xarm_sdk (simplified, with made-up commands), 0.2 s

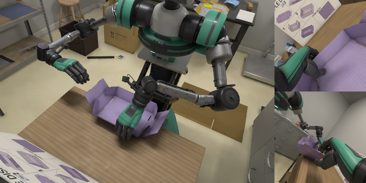R 448 -219 101, 2 68 -73, 3 73 68, 32, tips 15 23 124, 21 71 126, 4 70 125, -12 71 122, -28 73 109. L 528 48 19, 0 0 -100, -97 22 0, 34, tips 15 -21 124, 21 -71 125, 4 -70 125, -13 -71 121, -28 -73 109. Base. Camera 922 256 688, -65 -28 -71, -47 88 8
right.set_servo_cartesian([447.7, -219.3, 100.6, 136.9, -0.3, 177.7])
right.set_gripper_position(286)
right.move_thumb(14.9, 23.3, 124.4)
right.move_index(21.1, 70.8, 125.9)
right.move_middle(4.1, 70.4, 125.3)
right.move_ring(-12.4, 71.0, 121.8)
right.move_little(-27.6, 73.1, 109.3)
left.set_servo_cartesian([527.6, 47.8, 18.5, -179.7, 0.2, -102.9])
left.set_gripper_position(304)
left.move_thumb(15.1, -20.9, 124.5)
left.move_index(21.0, -70.9, 125.2)
left.move_middle(4.3, -69.5, 125.5)
left.move_ring(-12.6, -70.5, 121.5)
left.move_little(-27.9, -73.4, 109.4)
base.move(0.0, 0.0, 0.0)

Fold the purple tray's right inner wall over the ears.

right.set_servo_cartesian([447.5, -219.0, 100.5, 136.9, -0.3, 177.7])
right.set_gripper_position(281)
right.move_thumb(15.1, 23.7, 124.4)
right.move_index(21.4, 71.2, 125.6)
right.move_middle(4.1, 70.5, 125.1)
right.move_ring(-12.4, 70.8, 121.7)
right.move_little(-27.7, 73.2, 109.3)
left.set_servo_cartesian([524.8, 48.8, 18.2, -179.8, 0.2, -103.9])
left.set_gripper_position(235)
left.move_thumb(15.1, -25.9, 124.5)
left.move_index(21.0, -66.9, 125.2)
left.move_middle(4.3, -64.5, 125.5)
left.move_ring(-12.6, -65.5, 121.5)
left.move_little(-27.9, -68.4, 109.4)
